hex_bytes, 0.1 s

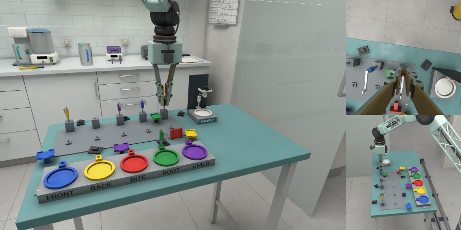R -31 322 877, -1 100 2, 94 0 34, 11. Base. Camera 411, 1 41 91, 100 -2 0

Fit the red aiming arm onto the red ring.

805802735800800800F5C800800800
